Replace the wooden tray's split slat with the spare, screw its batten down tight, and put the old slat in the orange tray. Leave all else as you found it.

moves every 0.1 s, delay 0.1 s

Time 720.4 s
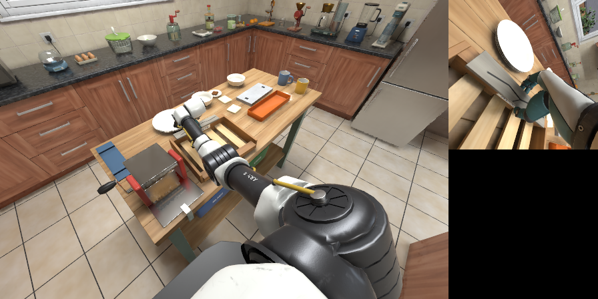C548 R460647424525595520437500578040t515519624i523574625m506574625r490541557l478541552e494600323 E459548

R524467500500499500500t501520496r500501499l500501499
R541475501500498500500
R553487502499497501500
R560497502498496501500
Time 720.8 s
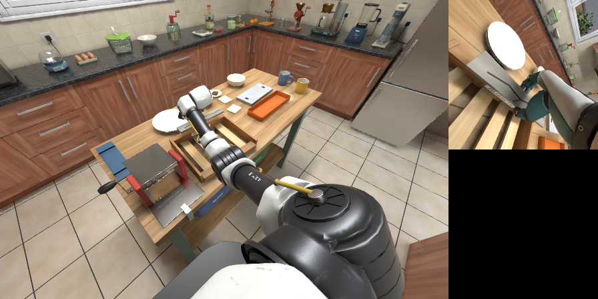C548 R469635425525595521436500577040t515519624i523574625m506574625r490542556l478542551e502603324 E459548

R561498503499496501500
R561498502499497501500
R560498502499497501500
R558498502499497501500
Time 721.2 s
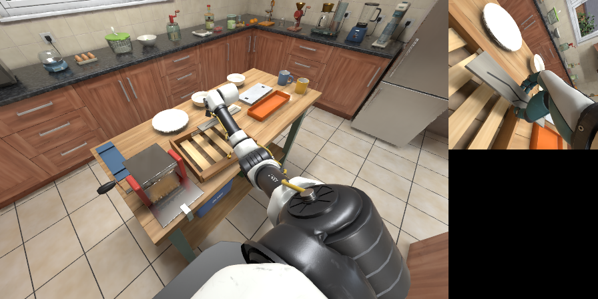C548 R490635426522595521432500574040t515519624i523574625m506574625r490542556l478542551e524606326 E459548

R557498502499497501500
R548498501499497501500
R536497501
R521497500
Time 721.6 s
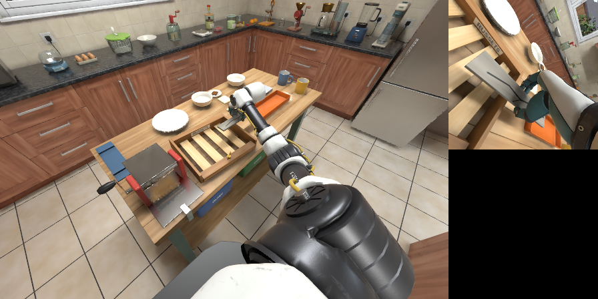C548 R516635427520596520429500570040t515519624i523573625m506574625r490542556l478542551e544602326 E459548

R509498499
hold
hold
hold
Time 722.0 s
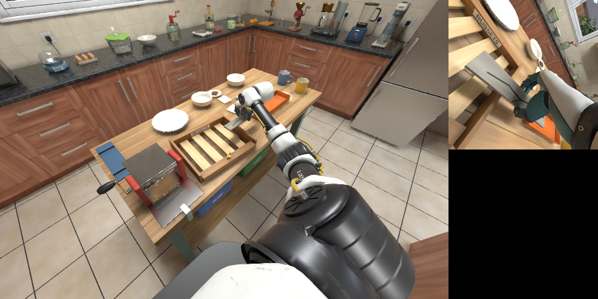C548 R522635428520596520428500570040t515519624i523573625m506574625r490542556l478542551e549601326 E459548

hold
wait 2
R499499498
hold
hold
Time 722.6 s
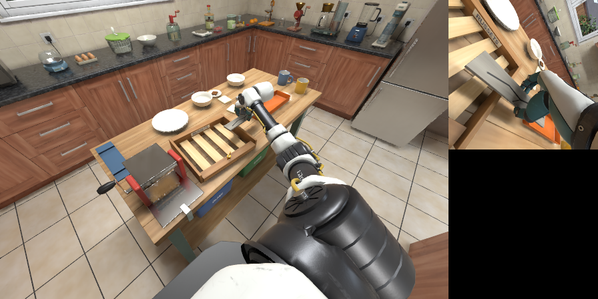C548 R522636428520596520428500570040t515519624i523573625m506574625r490542556l478542551e549601326 E459548

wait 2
B501495500
B503488500
B504480500
R502500502 B506472500
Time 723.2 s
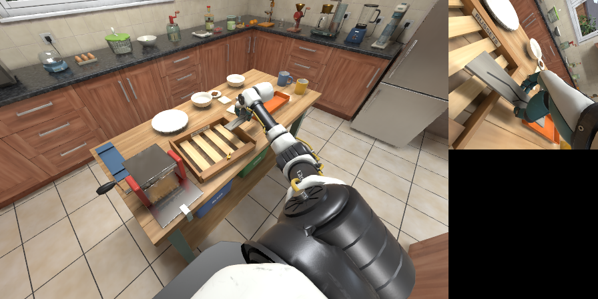C548 R522635428520596520428500570040t515519624i523573625m506574625r490542556l478542551e550601327 E459548

B507465500
B509460499
B510455499
B510451499
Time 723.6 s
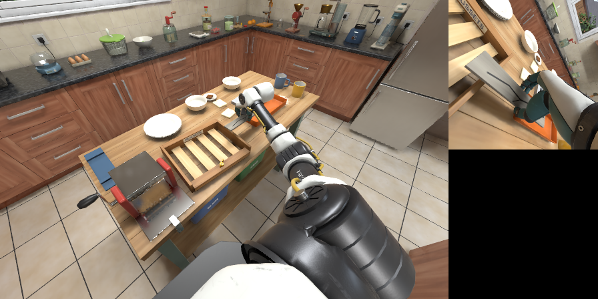C548 R522636428520596520429500570040t515519624i523573625m506574625r490542556l478542551e549601326 E459548

B511447500
B512447500
B512446499
B511446499
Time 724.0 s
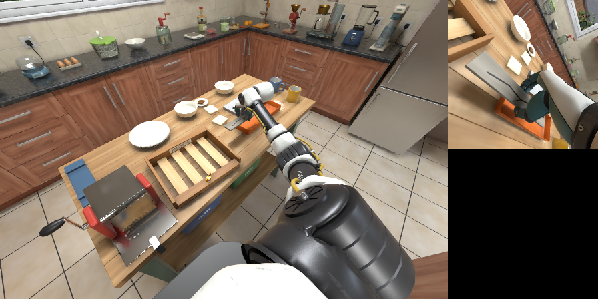C548 R522636428520596520428500570040t515519624i523573625m506574625r490542556l478542551e548601326 E459548

B511448500
B510452500
B509457499
B508462499
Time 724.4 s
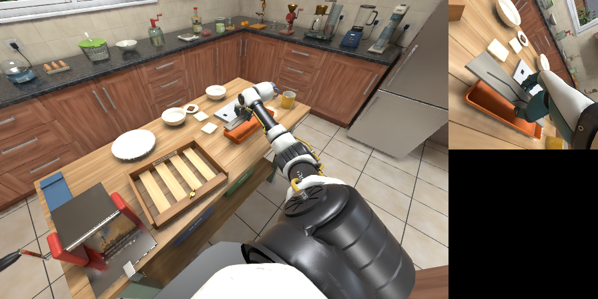C548 R521636427520596520428500570040t515519624i523573625m506574625r490542556l478542551e548601325 E459548

B507468500
B505475500
B504482500
B502491500
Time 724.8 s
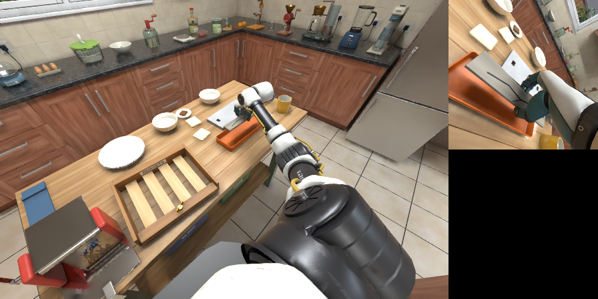C548 R521636427520596520428500570040t515519624i523573625m506574625r490542556l478542551e548601324 E459548

hold
hold
hold
hold
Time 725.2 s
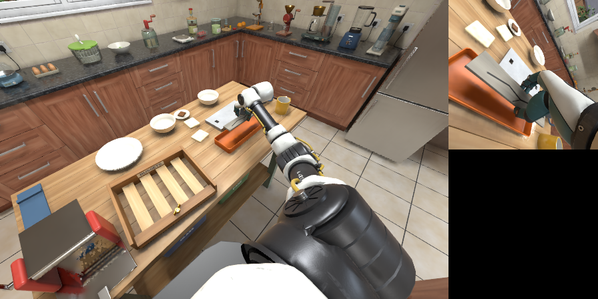C548 R521635427520596520428500570040t515519624i523573625m506574625r490542556l478542551e549601325 E459548

hold
hold
hold
hold
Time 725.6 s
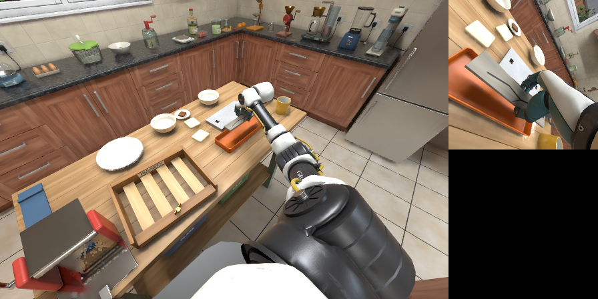C548 R522636428520596520428500570040t515519624i523573625m506574625r490542556l478542551e548601326 E459548

hold
hold
R501507499
R501519500
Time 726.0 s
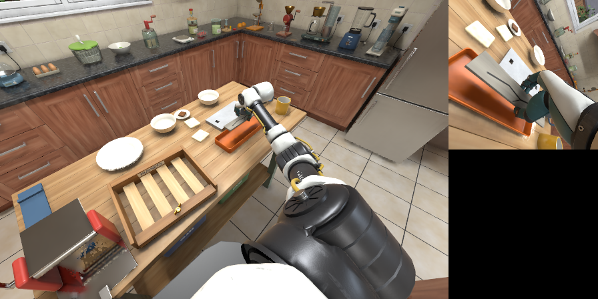C548 R522636428520596520428500570040t515519624i523573625m506574625r490542556l478542551e549601326 E459548

R501530500499499501500
R501536500
R501537499
R500533498
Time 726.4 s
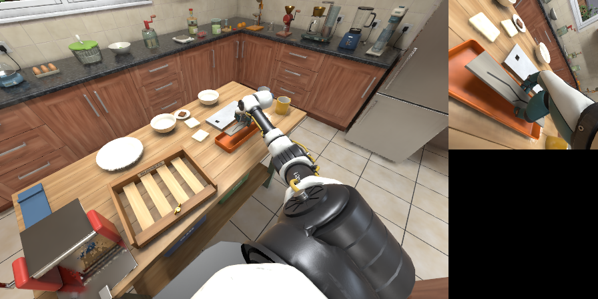C548 R522647428519596519428500569040t515519624i523573625m506574625r490542556l478542551e545603325 E459548

R500524498
R500517498500499500500
R500507498
hold
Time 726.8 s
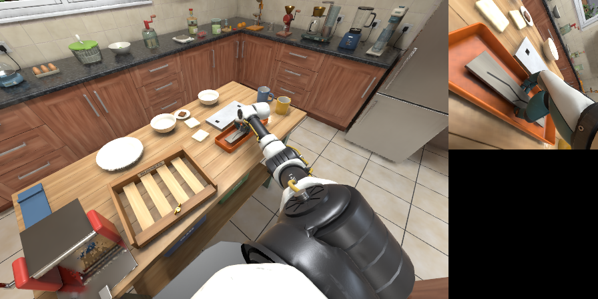C548 R523660428519596519427500569040t515519624i523573625m506574625r490542556l478542551e541605325 E459548

R500499498
R500499498
hold
Rt500511498i500495499m500495499
R500498498t500499500i500499500m500499500
Rt500498500i500502500m500502500
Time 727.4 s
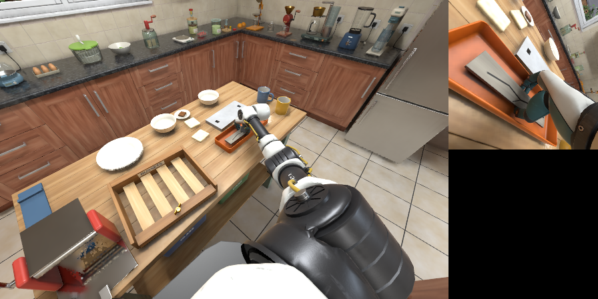C548 R522660429518596519427500569040t515518624i523573625m506574625r490542556l478542551e541605325 E459548

R500497498t500496500i500504500m500504500
R500492498m500504500
R499483498i500503500
R500470499i500502500m500502500r500500503l500498504
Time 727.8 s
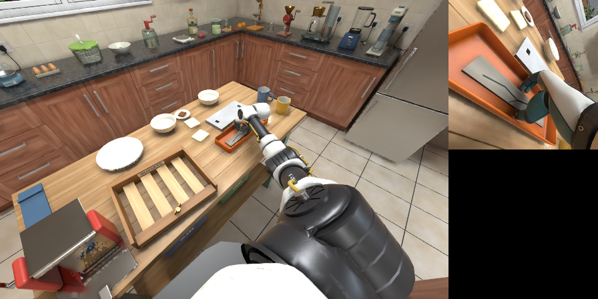C548 R522658428518596519427500569048t515514624i523577625m506577625r490542556l478542551e541605325 E459548

R500459498t500501500r500499504l500499503
R500451496t500490500i500512500m500512500r500500505l501498506
R499447492t500478500i500523500m500523500r500500504l501500503
R499449487t501478499i500524499m500525500r500500504l500500503
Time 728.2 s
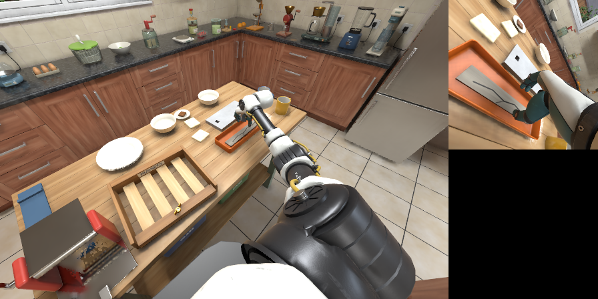C548 R522642428519596520427500569061t515509625i523585625m506585625r490542561l478540556e547602325 E459548

R498455480t500484498l500500502
R497463477i500506499r500500502
R497474480t500496499r500500502
R498484487r500499501l501500501
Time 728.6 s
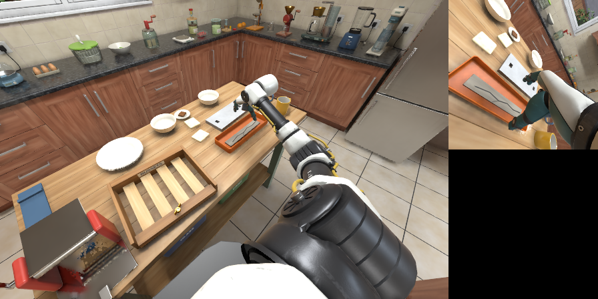C548 R521625421519596520427500569096t515489623i523605624m506606625r490542564l478540558e558598324 E459548

R499492494r500499501
Rr500499501
Rl500499501
hold
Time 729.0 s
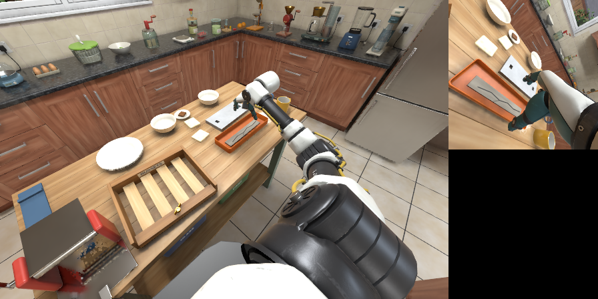C548 R521623419519596519427500569096t515488623i523605624m506606625r490541566l479540559e562595323 E459548

hold
hold
hold
hold
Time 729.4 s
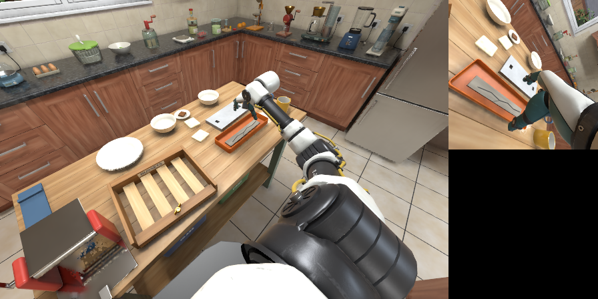C548 R521623419518596519427500569096t515488623i523605624m506606625r490540566l479539560e562595323 E459548

hold
hold
hold
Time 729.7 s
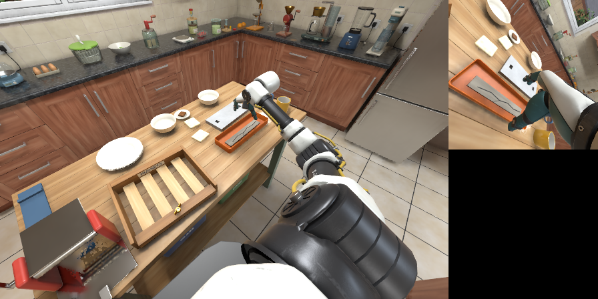C548 R521623419518596519427500569096t515488623i523605624m506606625r490540566l479539560e562595323 E459548

hold
hold
hold
hold
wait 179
done
